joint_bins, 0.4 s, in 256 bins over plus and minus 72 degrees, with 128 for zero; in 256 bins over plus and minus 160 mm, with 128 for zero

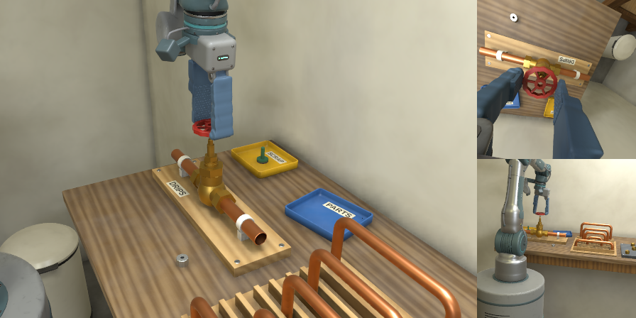R joints 7 4 106 8 71 -9, 464 -17 173, 1 13 -99, 0 99 13, 56. Torso joints 38. Camera 164 -662 458, 44 77 -46, 87 -49 0

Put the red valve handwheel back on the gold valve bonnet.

128 129 132 128 123 128 147 128
